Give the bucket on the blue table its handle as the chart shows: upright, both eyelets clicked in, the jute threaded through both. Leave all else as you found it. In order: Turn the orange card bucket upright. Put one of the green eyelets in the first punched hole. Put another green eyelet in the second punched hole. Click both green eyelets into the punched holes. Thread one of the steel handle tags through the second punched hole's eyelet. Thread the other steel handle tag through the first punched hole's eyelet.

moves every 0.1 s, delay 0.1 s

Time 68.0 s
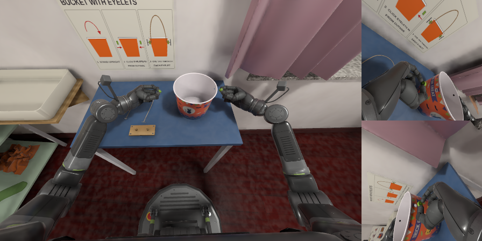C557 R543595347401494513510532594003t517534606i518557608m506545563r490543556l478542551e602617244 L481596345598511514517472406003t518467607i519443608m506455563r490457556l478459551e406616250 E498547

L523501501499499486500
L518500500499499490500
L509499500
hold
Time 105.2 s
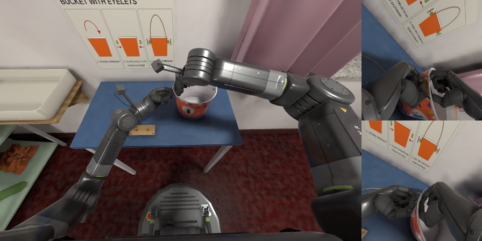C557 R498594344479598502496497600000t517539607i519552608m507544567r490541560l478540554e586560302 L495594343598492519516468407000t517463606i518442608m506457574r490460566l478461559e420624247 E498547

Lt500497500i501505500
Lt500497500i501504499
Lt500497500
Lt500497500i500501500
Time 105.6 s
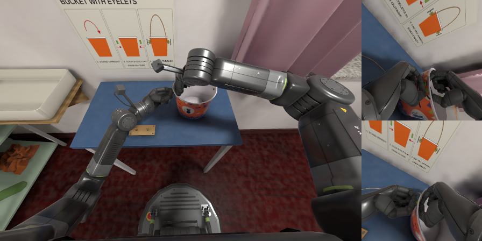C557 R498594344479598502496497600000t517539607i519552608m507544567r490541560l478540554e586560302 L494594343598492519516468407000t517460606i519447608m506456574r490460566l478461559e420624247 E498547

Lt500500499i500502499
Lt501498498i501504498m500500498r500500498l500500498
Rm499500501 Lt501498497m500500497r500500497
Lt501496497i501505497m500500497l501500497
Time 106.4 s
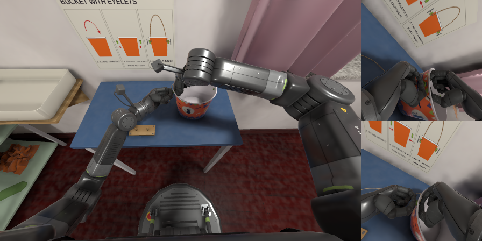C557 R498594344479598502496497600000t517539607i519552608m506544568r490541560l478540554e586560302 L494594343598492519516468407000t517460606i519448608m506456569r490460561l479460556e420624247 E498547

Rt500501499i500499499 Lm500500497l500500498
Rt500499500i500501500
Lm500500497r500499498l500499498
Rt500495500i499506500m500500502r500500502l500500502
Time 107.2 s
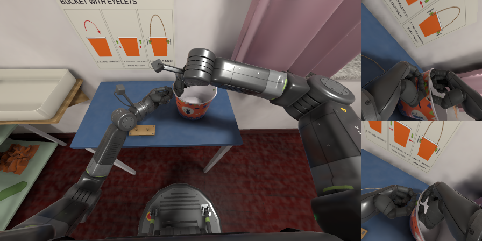C557 R498594344478598502496497600001t517535606i518558608m506544570r490541562l478540556e586560302 L494594343598492519516468407000t517460606i520448608m506456563r490458557l478459552e420624247 E498547

Rt501498501 Lt502494497r500498499
R501499499 L499499499
Rt501498501 L497499499
R502499500 L494499499
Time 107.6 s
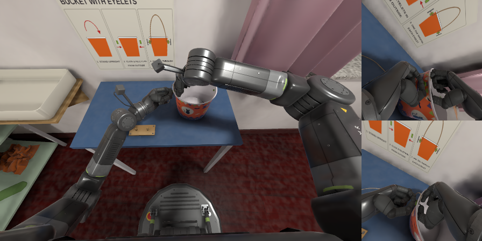C557 R498594344478598502496497600003t517534607i518559608m506544570r490540563l479539557e586560302 L494594343598492519516468407000t517460606i519448608m506455562r490457556l478458551e419624246 E498547

R504498500t500501500m500500502r500500501l500500501 L492500499
R505497500r500500502l500500502 L490500498
R505497499m500499503 L489500498
R505496499m500500502r500500502 L488500498500501501500
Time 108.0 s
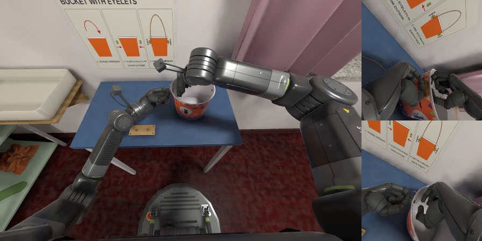C557 R499594344478598502496497600002t518534607i518559608m506544572r490540564l478539558e587560301 L491594343598492519516468407000t518460606i519448608m506455562r490457556l478458551e417623246 E498547

R506494500t500501500m500500502 L487500498500501503500
R507492500 L486499498500500505500
R507489500r500500501 L487500498500500509500
R506487499 L489503498499500513500
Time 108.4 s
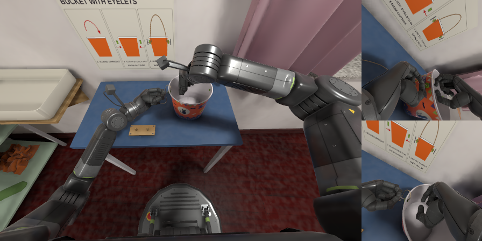C557 R502592344479598502496497600001t518535607i518559608m506544574r490540565l478539559e589559301 L486595342598496519517469407000t518460606i519448608m506455562r490457556l478458551e412621245 E498547

R505486499 L493506499499500516500
R504485500 L498509499498500517500
R504487500 L501509500499500516500
R503490500 L502508499499500512500
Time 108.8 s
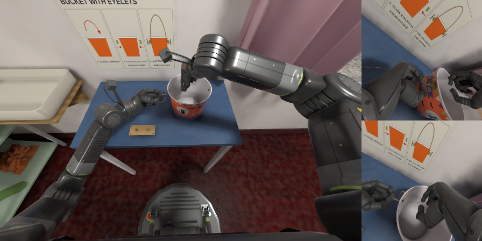C557 R503587345478598502496497600001t518535607i518559608m506544574r490540566l478539559e591557300 L483599342597517519523471407000t518460606i519448608m506455562r490457556l478458551e408618247 E498547

R502494499 L501504499499500508500
hold
hold
hold
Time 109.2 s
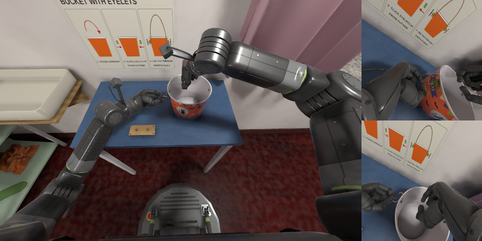C557 R504585345479598502496497600001t518535607i518559608m506544574r490540566l478539559e591556300 L483601342595527519526472408000t518460606i519448608m506455562r490457556l478458551e407617250 E498547

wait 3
Lt500497498i500503498
Lt500501500i500499500
hold
Lt500505500i499494500m500501503r500502502l500501502
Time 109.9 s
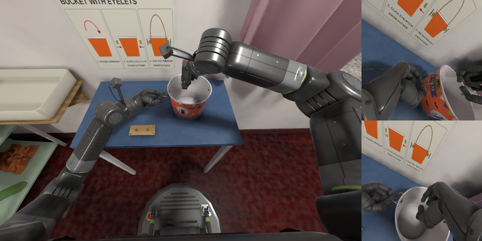C557 R504585345479598502496497600001t518535607i518559608m506544574r490540566l478539559e591556300 L483601342595527518526472408000t518460606i519448608m506455562r490457556l478458551e407617250 E498547

Lt500510500i499489500m500501504r500501504l501502503
Lt499512501i498486500m500501508r500502507l501503504
Lt500509501l501501505
Lt500504500m500500506r500500504
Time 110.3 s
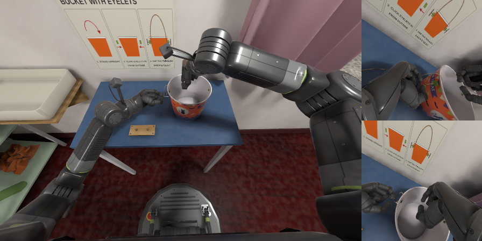C557 R504585345479598502496497600001t518535607i518559608m506544574r490540566l478539559e591556300 L483601342595527518526472408007t517469606i518437608m506457567r490458560l479460554e407617250 E498547

Lm500500504r500500502l500500503
Ri500499500 Lr500500502
R501497499t500501499i500498499 L498499499l500500502
R502494499t500503498i501496498m500500498r500500498l500500499 L495499499
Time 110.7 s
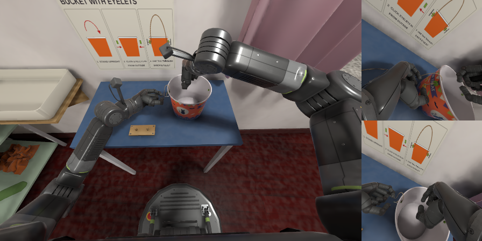C557 R504585345479598502496497600001t518535607i518559608m506544574r490540566l478539559e591556300 L483601342595527518526472408014t517473606i517432608m506457573r490459564l479461558e407617250 E498547

R504488499t500500499i500499499m500500501r500500499l500500501 L489498498501500500500m500500501r500501501
R505483499t500502499i500498499m500500499r500500498l501500499 L483498497i500501500r500501501
R510481499500501503500t500502499i500498499m500500497r500500497l501501497e510491495 L476496496502502501500t500495500i501505500
R514481498500501507500l501500497 L472494496504505502500
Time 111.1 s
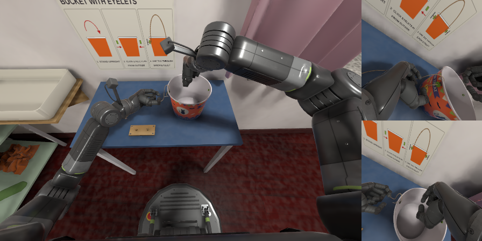C557 R505581345478598502496497600000t518537605i519557607m506543574r490540565l478539559e592554300 L479601342595527519526473407014t517473606i517432608m506457574r490460566l478461560e404615248 E498547

R520482497499500512500t500498501i500502501m500500502r500500502l500500502 L468490495508508503500i501505500
R525485496498500516500t500498502m500500502r500500502l500499502 L466487493511511504500i500504500
R529487496498500520500m500500502r500500502 L464485492513512506500t500499500
R530488495498500521500m500500501r500500501l500500501 L464485491513512507500t500498500
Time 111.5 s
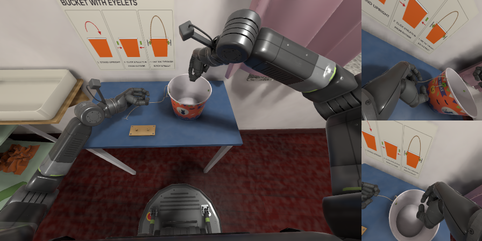C557 R511575344465594501497498600000t518537606i519557607m506543573r490540565l479539559e602555295 L468599340595529512518482403006t517468606i518438608m506457574r490460566l479461560e392608244 E498547

R531492496498500521500 L466489491511511509500t500501499i500502499
R531496497498500521500m500500501r500500501 L469493491508509512500t501499499i501504498m500500498r500500499l500500499
R532503500498500521500 L472500492504506516500t500499500i500501500m500499500r500500501l501500500
R532506501499500522500 L474505492501503519500t500499500i500501500r499500500
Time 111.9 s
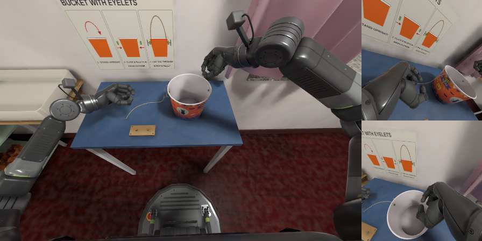C557 R522571343440580499497500600000t518536607i519558607m506543574r490540566l479539559e617561282 L454595337592539503505498400004t518468606i518441607m506457574r490460566l478461560e383599240 E498547

R533509503499500522500 L474507493500501520500t500499501i500498501m500500501r500500501
R532509503500500522500e523507462 L475508493500500521500i500499500
R531510503500500521500 L476508493500500521500
R531510503499500521500 L477509493500500521500
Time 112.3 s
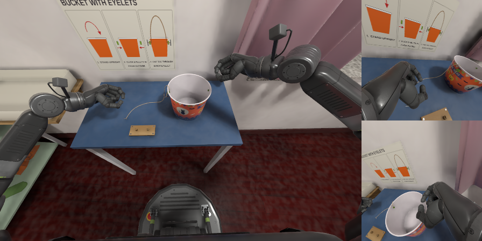C557 R534574344420559497497500600000t518536607i519558607m506543574r490540566l479539560e627566266 L443598334578562502502500400003t518466607i518440608m506457574r490460566l479461560e376590238 E498547

R527511503498501520500 L480509493500501520500
R520515502496502520500 L483512494499503519500
R510520502493502519500 L489514496499506518500
R501523502490503518500 L494517498499508517500
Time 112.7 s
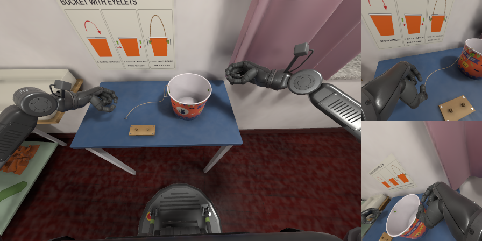C557 R544578345407535498498502600000t518536607i519558607m506543574r490540566l479539560e631570256 L434603332559581500501500400003t518466607i518440608m506457574r490460566l479461560e372583238 E498547

R495525501488503517500 L498518499499509516500
R493526500488503517500 L499518500499509515500
R493525500488503516500 L500518499499509515500
R493524500488503515500 L500517499499509514500
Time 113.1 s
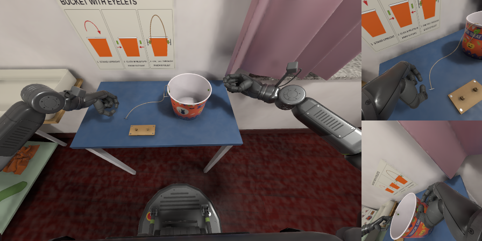C557 R543587346401512498500517599000t518536607i519558607m506543574r490540566l479539560e629580254 L431611331539592493490497401003t518466607i518440608m506457574r490460566l479461560e374583242 E498547

R494520500490503513500 L500514499499508512500
R496515499493502510500 L500510499500506509500
R498507499496501506500 L500506499500503505500
hold
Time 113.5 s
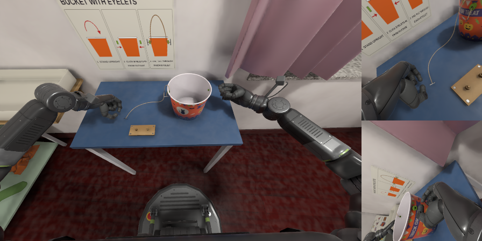C557 R541594347400494501499530595000t518536607i519558607m506543574r490540566l479539560e625589253 L431617331523597489480493402003t518466607i518440608m506457574r490460566l479461560e376585246 E498547

hold
L500499499500500500500
L503501499
L506505498
L510509497500499500500
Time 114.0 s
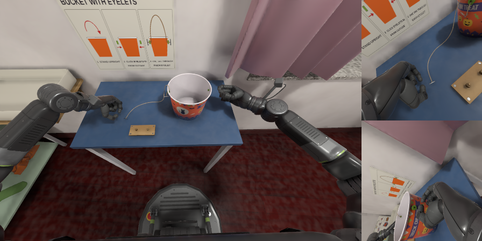C557 R540595347400492502499532595000t518536607i519558607m506543574r490540566l479539560e624590253 L431618331521597488479493403003t518466607i518440608m506457574r490460566l479461560e376585246 E498547

L510511497
L508511497500499500500
L504509498
L501507498
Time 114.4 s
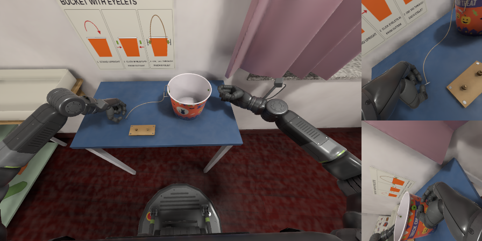C557 R540595347400492502499532595000t518536607i519558607m506543574r490540566l479539560e624590253 L434622330521597488480493402003t518466607i518440608m506457574r490460566l479461560e377588246 E498547

L500504499
L500502499
hold
hold
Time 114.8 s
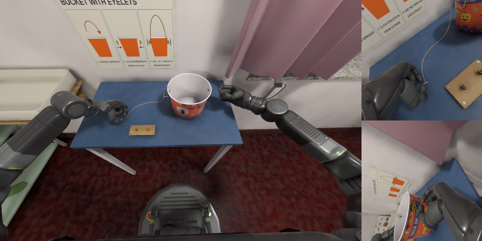C557 R540595347400492502499532595000t518536607i519558607m506543574r490540566l479539560e624590253 L434624330521597489480493402002t518466607i519441607m506457574r490460566l479461560e377588246 E498547

Lt499495500i500504501
hold
Lt500496500i500504501
Li500504501
Lt500499500i500504501
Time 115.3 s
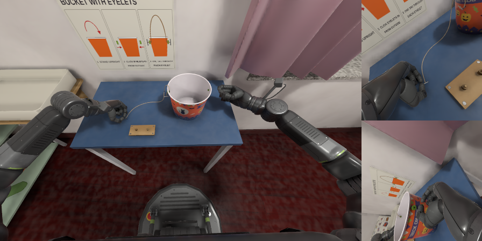C557 R540595347400492502499532595000t518536607i519558607m506543574r490540566l479539560e624590253 L434624330521597489480493402000t517461607i519445607m506457574r490460566l479461560e377588246 E498547

Lt500497500
Lt500496500i500502500
Lt500500499
Lt501498498i501503498m500500499r500500498l500500499
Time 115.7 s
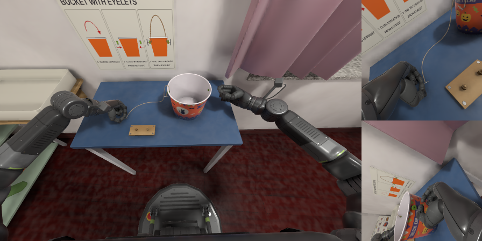C557 R540595347400492501499532595000t518536607i519558607m506543574r490540566l479539560e624590253 L434624330521597489480493402000t517460607i519447608m506457574r490460566l479461560e377588246 E498547

Lt501497497i501504497m500500497r500500497l500500497
Li501504498
Lm500500497r500500497l501500497
Lm500500497r500500497
